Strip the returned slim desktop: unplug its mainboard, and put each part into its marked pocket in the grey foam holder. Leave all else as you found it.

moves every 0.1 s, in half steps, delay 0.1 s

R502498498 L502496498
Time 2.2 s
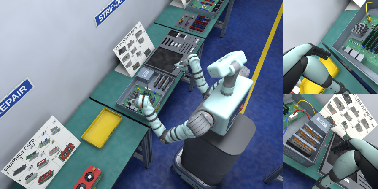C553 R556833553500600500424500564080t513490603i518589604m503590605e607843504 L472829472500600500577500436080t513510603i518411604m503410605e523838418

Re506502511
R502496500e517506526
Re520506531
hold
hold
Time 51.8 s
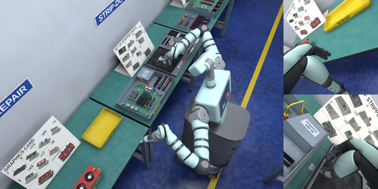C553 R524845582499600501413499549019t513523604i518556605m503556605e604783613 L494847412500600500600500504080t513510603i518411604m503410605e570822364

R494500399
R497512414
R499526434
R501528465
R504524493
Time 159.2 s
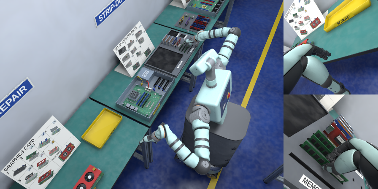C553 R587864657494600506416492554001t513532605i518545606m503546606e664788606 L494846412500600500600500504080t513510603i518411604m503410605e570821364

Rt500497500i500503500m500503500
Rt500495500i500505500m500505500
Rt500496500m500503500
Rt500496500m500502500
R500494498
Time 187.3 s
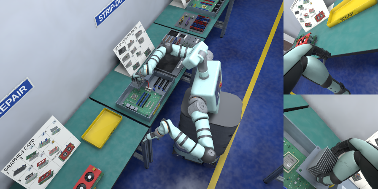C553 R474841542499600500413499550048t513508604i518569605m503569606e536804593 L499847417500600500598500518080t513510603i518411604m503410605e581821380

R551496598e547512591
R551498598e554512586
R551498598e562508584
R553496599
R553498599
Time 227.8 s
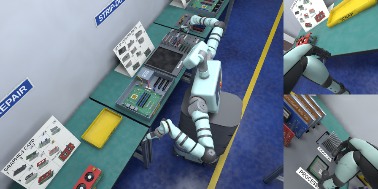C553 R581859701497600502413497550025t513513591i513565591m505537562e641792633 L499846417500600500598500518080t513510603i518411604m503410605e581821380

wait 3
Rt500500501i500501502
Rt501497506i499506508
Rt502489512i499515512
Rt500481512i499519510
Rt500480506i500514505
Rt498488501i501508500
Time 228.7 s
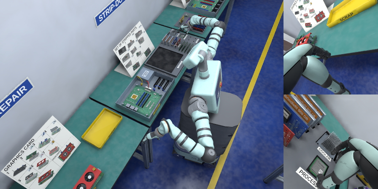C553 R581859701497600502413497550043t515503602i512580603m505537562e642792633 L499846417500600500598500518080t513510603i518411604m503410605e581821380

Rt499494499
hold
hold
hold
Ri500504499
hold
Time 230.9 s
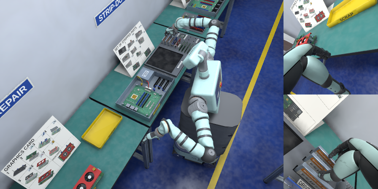C553 R543847676498600501412498548021t513517605i513564606m505537562e631790637 L499846417500600500598500518080t513510603i518411604m503410605e581821380

R421496425500498500500t500506499i501493499m500500499
R426494422500498500500t500502500i500497500m500500501
R431494419t500502500i500496500m500500501
R434496415500498502500t499499500i499500500e436516512
R438496412500496500500t500502500i500498500
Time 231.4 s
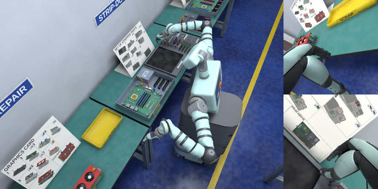C553 R521846655498600501412498547011t513522604i513556605m505536562e617797643 L499846417500600500598500518080t513510603i518411604m503410605e581821380

R443494407t500506499i500494499m500500498
R450496404498498500500t500501500i500499500m500500499
R459496402t500498500i500502500m500500501
R466494397500498500500m500500501
R477494393500496500500
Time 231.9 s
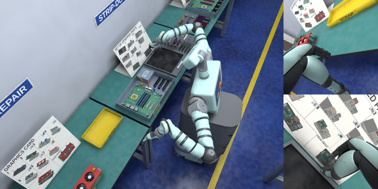C553 R506846629499600501411499545008t513524604i513554605m505536562e598800643 L499846417500600500598500518080t513510603i518411604m503410605e581821380

R485496393
R493496393
R498496391498498500500
R503496393
R507496393500498500500
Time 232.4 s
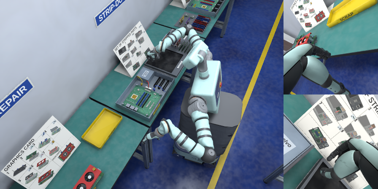C553 R501846599499600501410499543011t513522604i513556605m505536563e579801639 L499846417500600500598500518080t513510603i518411604m503410605e581821380

R512496392500496500500
R518496393
R523494395498498500500
R527494395
R531496396
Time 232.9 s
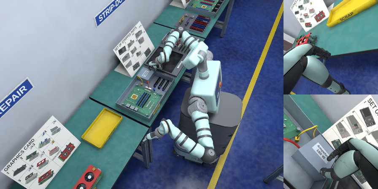C553 R505845569499600501409499541011t513522604i513556605m505536563e561796626 L498847417500600500598500518080t513510603i518411604m503410605e581821380

R535496397498498498500
R535496397
R534498401498498500500
R534514405
R530534414500498500500
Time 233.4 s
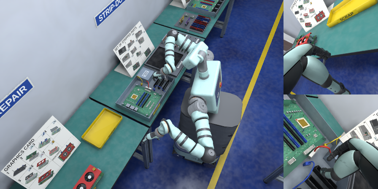C553 R514845540500600500409500540011t513522604i513556605m505536563e546785603 L498847417500600500598500518080t513510603i518411604m503410605e581821380

R520556441
R513568468498498500500
R508556489e478552485
R504534501e488538500
R502516500
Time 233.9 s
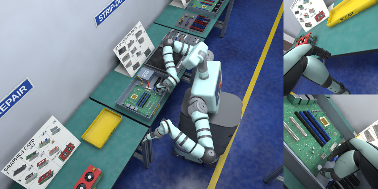C553 R518860526500600501408500539011t513522604i513556605m505536563e537791587 L498847417500600500598500518080t513510603i518411604m503410605e581821380

R502502500
hold
hold
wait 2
R504498503
R505498503
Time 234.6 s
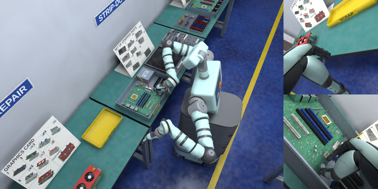C553 R518862526500600500408500539011t513522604i513556605m505536563e537793587 L498847417500600500598500518080t513510603i518411604m503410605e581821380

hold
hold
hold
R502502502
R502510502
R502516500
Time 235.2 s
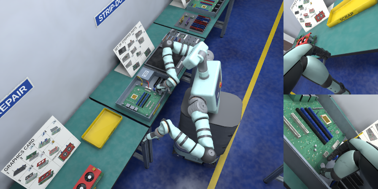C553 R518863526500600500408500539011t513522604i513556605m505536563e537793587 L498847417500600500598500518080t513510603i518411604m503410605e581821380

R502518500
R502516500
R502512500
R502506502
R504500503
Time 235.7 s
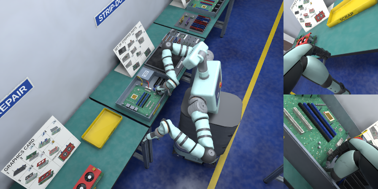C553 R518868526500600500408500539011t513522604i513556605m505536563e536797586 L498847417500600500598500518080t513510603i518411604m503410605e581821380

hold
Rt500502500i500499500
Rt500504500i500497500
hold
R502498500t500503500i500496500
Rt500503500i500496500
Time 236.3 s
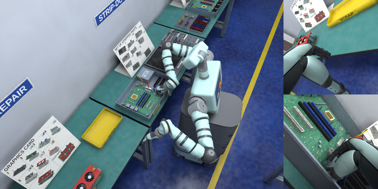C553 R518868527500600500408500539007t513525604i513554605m505536562e536797587 L499847417500600500598500518080t513510603i518411604m503410605e581821380

Ri500496500
Rt499503500i500496500
Rt500503500i500501500
Rt500502500i500497499
Rt500505498i501493497m500500498
Rt501509497i502488496m500500497
hold
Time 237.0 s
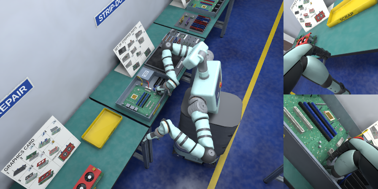C553 R518868527500600500408500539002t513529604i513550605m505537562e535797586 L498847417500600500598500518080t513510603i518411604m503410605e581821380

Rt501509497m500500497
Rm500500497
hold
Rm500500497
hold
R502496500500496500500
R502496500500484500500m500500498
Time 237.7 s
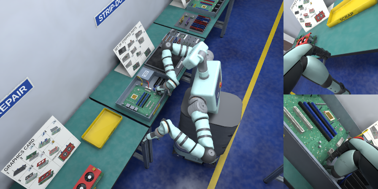C553 R518868527500600500408500539001t513529604i514550605m506537556e535797586 L498847417500600500598500518080t513510603i518411604m503410605e581821380

R504496501500466500500
R504496499500436500500
R504496499498410500500m500501498
R504496501498400500500
R504498501500398500500
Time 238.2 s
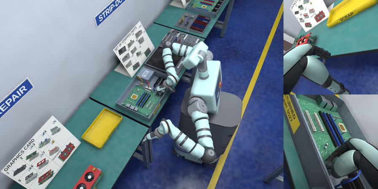C553 R518868526501600500400501493001t512529604i513550605m506537554e539808601 L498847417500600500598500518080t513510603i518411604m503410605e581821380

R504498501500396500500
R504498501498396500500
R504498501496398499500
R504498501496398499500e508516510
R502496500498398500500
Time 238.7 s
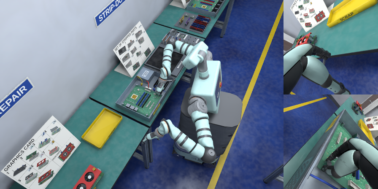C553 R518868526500600501450501414002t512529604i513550605m506538553e548816617 L498847417500600500598500518080t513510603i518411604m503410605e581821380

R502496500500398500500
R504498501500396500500
R504498501500396498500
R504496501500396498500
R504496501500402500500
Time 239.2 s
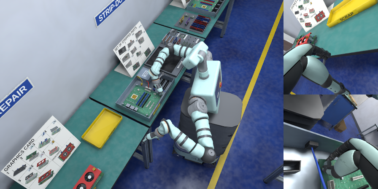C553 R518868527500600500544500410002t512529604i513550605m506538553e543822608 L498847417500600500598500518080t513510603i518411604m503410605e581821380

R504496499500426500500
R504496501502454500500t502507498i501493498
R504496501502492500500t500503499i500498499
R504498501502526500500t499500500i500501500
R504498503502560502500t499500500i500502500
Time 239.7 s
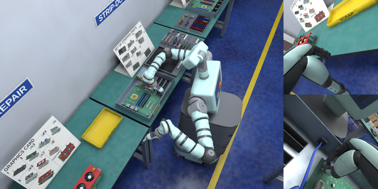C553 R518868526501600500584499446003t513528604i513549605m506538553e537822596 L498847417500600500598500518080t513510603i518411604m503410605e581821380

R504498503500586502500t500499500i500503500
R504498503500596500500t501498500i500503500
R502496500500598500500t501497499i500503500
R502496500498598502500t500498500i499503500m500500502
R502496500498598502500t500498500m500500505
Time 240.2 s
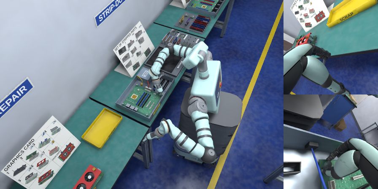C553 R518868526501600501524501403007t513525604i513553605m506538553e545822611 L499846417500600500598500518080t513510603i518411604m503410605e581821380

R502496500498598502500
R504496501500598502500i500501500m500498505
R504496501500598502500t500499500m500499504
R502496500498598502500m500500504
R502496500498598502500m500500502
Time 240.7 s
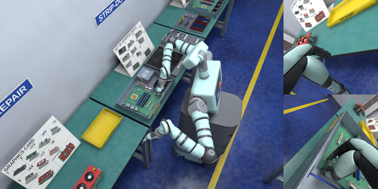C553 R518868527501600501437502423010t513523604i513556605m506536559e548813616 L499847417500600500598500518080t513510603i518411604m503410605e581821380

R502494500500600502500m500500502
R502494498502600502500
R502494498501596504500t500502500i500499500
R500496500503580505500t500504500i500496500
R500496500504560503500
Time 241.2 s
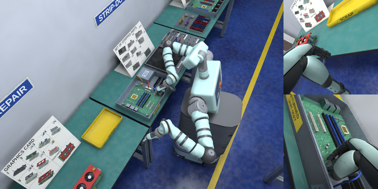C553 R518868526501600499400501504010t513523604i513556605m506536562e538804598 L498847417500600500598500518080t513510603i518411604m503410605e581821380

R502494502502542502500t500503500i500496500
R504494503500526500500t500503500i500496500
R504496503500512500500i500496500
R502498500t500503500i500501500
Rt500499500i500498499
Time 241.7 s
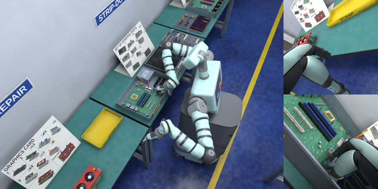C553 R518868527500600500408500539003t513528604i513551606m506536562e536796586 L498847417500600500598500518080t513510603i518411604m503410605e581821380

Rt500504499i501494498
R502496500500496500500t501508497i502490497m500500497
R502496500500484500500t501510497i502489497
R504496501500466500500
R504498501500436500500t501507498i501492498m500500497
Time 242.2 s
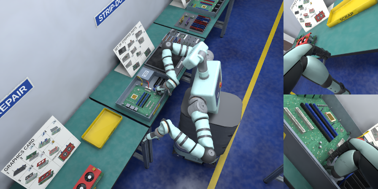C553 R518868526500600500406500534001t513529604i514550605m506536560e536797588 L498847417500600500598500518080t513510603i518411604m503410605e581821380

R504498501500412500500t500503499i500495498
R504498503500400500500t501504499i501493498m500500497
R504498501498396500500t501506498i501492497m500500497
R504498501498398500500t501507498i502491497
R504498501498396500500t501508498i502490497m500500498
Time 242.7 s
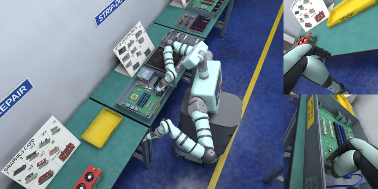C553 R518868526501600501410501456002t513529604i513550605m506537556e544812610 L498846417500600500598500518080t513510603i518411604m503410605e581821380

R502498500498396500500m500501498
R502498502498398500500e508516510
R502498502498398500500t502508497
R502498500498396498500i501490496
R502498500498396498500
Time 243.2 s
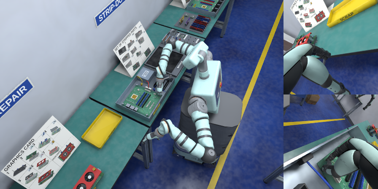C553 R518868527499600501486501401001t513530604i514550605m506538553e548817616 L499846417500600500598500518080t513510603i518411604m503410605e581821380

R502498500498396498500
R502496500500398500500
R502496498500402500500
R502496498502424500500
R504496501502456500500t500507498i501493498
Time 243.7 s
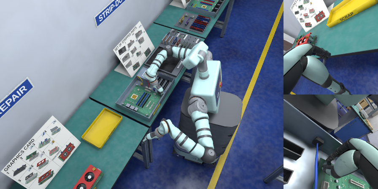C553 R518868526500600499574499433002t514529604i513549605m506538553e539822601 L498847417500600500598500518080t513510603i518411604m503410605e581821380

R504496501502492500500t499503499i500498499
R502498500502526500500t499500500i500501500
R504498501502560500500t500499500i500502500
R504498501500586500500t500498500i500502500
R502498502500596500500t500498500i500503500
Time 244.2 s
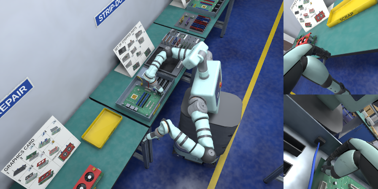C553 R518868526500600501571500430004t514527604i513551605m506538553e539822601 L498847417500600500598500518080t513510603i518411604m503410605e581821380

R502496502500598500500t500498500e534482562
R504496501498598502500i500503500m500500502
R502496500498598502500t499498500m500500505
R502496500498598502500i499502500
R504496501500598502500t499498500m499500505
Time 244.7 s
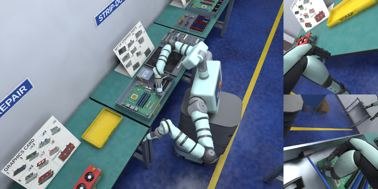C553 R518868526500600501487501401009t514524604i513554605m506537555e547816616 L499847417500600500598500518080t513510603i518411604m503410605e581821380

R504496501500596500500m499500502
R502496500500598502500m500500502e481498474
R502496500500598502500m500500502
R502496500499598504500
R502496500502598502500
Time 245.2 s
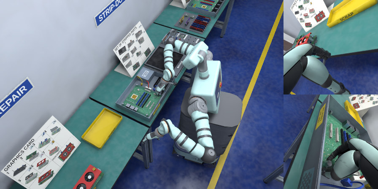C553 R518868526502600500413501451011t513523604i512556605m505537560e544810611 L498846417500600500598500518080t513510603i518411604m503410605e581821380

R500496500502596502500t500502500i500499500m500499502
R500496500504580503500t500504500i501497500
R502496500504562503500m500500501
R502496502502542502500t500503500i500497500
R502496502502526502500t500503500i500497500
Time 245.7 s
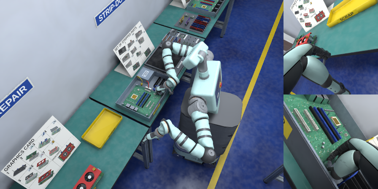C553 R518868526500600499404501528006t513526604i513554605m505536562e536798590 L498847417500600500598500518080t513510603i518411604m503410605e581821380

Rt500503500
Ri500497500
R502496502500500500500t500503500i500501500
Rt500501500i500498500
R502496500500498500500t500505498i501495498m500500499
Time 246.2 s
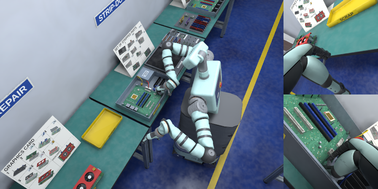C553 R518868526500600500408500539003t513528604i513552605m505537562e536795586 L498847417500600500598500518080t513510603i518411604m503410605e581821380

R502496500500484500500t500509497i501490497m500500497
R504496501500466500500t500509497
R504498501500438500500i501493498m500500497
R504498503500410500500t500506498i501494498m500500497
R504498503498400500500t501507498i501493498
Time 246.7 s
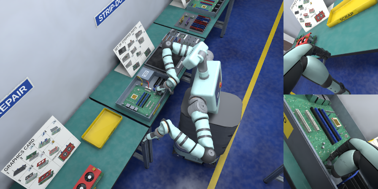C553 R518868526500600500401500512001t513530604i513550605m505537559e537801594 L498847417500600500598500518080t513510603i518411604m503410605e581821380

R504498503498396500500t501508497i501492497m500500497
R502498502500396500500i502491497
R502498502500396500500m500500498
R502498502498396500500m500500498
R502498502496398499500m500500498
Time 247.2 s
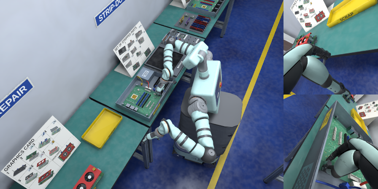C553 R518868526500600502434502425001t513530603i514551605m505537556e547812616 L499846417500600500598500518080t513510603i518411604m503410605e581821380

R502496500496398497500
R502496500498398498500
R502498500498396500500
R502498498498396498500
R502496498500396498500
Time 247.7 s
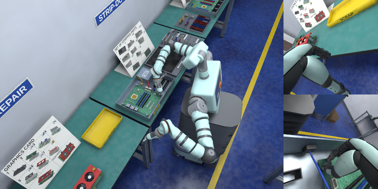C553 R518868527499600500525501403001t513530603i514551605m506537554e545819612 L498847417500600500598500518080t513510603i518411604m503410605e581821380

R504496499500402500500
R504496499500424500500m500501499
R502496498502454498500t500506498i500494498
R504496501502492498500t500503499i500498499m500500499
R504496501500526500500t499500500i500501500m500499501
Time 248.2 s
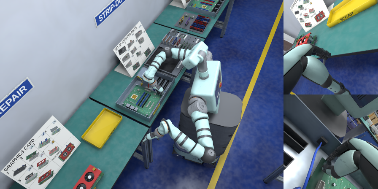C553 R518868527500600500585500447002t514529604i514550605m506538553e537820596 L498847417500600500598500518080t513510603i518411604m503410605e581821380

R504498501500560500500t500499500i501502500
R504498501502586500500t500499500i500502500
R502496500500596500500t501499500i500503500
R502496500498598502500i500502500
R504498501500598502500e532464551
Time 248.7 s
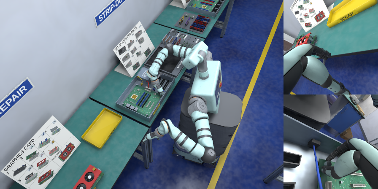C553 R518868526500600501541501409005t513527604i514552605m506537554e543821609 L499847417500600500598500518080t513510603i518411604m503410605e581821380

R504496501500598500500t500498500i500501500m500500502
R502496500498596502500t499497500i499502500m500500505
R502496500498596502500i499502501m500500505
R504496501498598500500t499498501m500500505
R502496500500600502500m500500502
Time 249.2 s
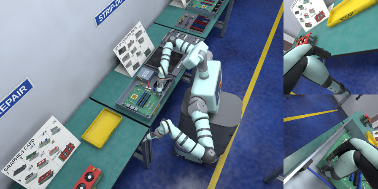C553 R518868526501600501452501412009t513524604i513555605m506537558e548809616 L499847417500600500598500518080t513510603i518411604m503410605e581821380

R502496500500598502500t500499500m500500502
R502496500500598502500m500500502
R502496500502600502500
R502496500504596503500t500503500i500496500
R500496500504580503500t500504500i500494500
